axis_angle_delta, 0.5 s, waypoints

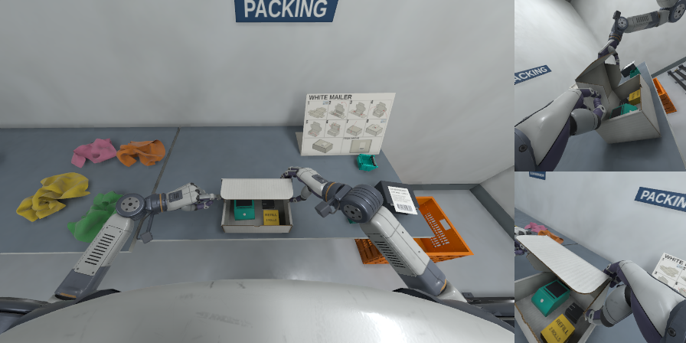R 426 -107 989, 17 47 -87, 88 33 35, 61, tips 15 9 124, 21 86 125, 4 84 126, -12 85 121, -27 84 111. L 403 173 922, 21 -54 -82, -30 76 -58, 0, tips 32 -78 94, 29 -110 121, 5 -40 64, -10 -38 59, -22 -37 54. Base. Head 0 53. Camera 124 0 1485, 60 0 -80, 0 -100 0

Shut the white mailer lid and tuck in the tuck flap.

right position: -2.5 0.0 -4.3; rotation: 0.00 -1.00 0.00 9.7; gripper: 5.8; thumb: 0.0 0.1 0.0; index: 0.0 -0.4 0.0; middle: 0.0 -0.1 0.0; ring: 0.0 0.0 0.0; little: -0.1 0.3 -0.1
left position: -1.3 -0.3 -5.0; rotation: -0.54 -0.21 0.82 5.5; thumb: 0.1 0.1 0.0; index: 0.0 0.0 0.0; middle: 0.0 0.0 0.0; ring: 0.0 0.0 0.0; little: 0.0 0.0 0.0
base: 0.0 0.0 0.0
head: -0.2 0.0
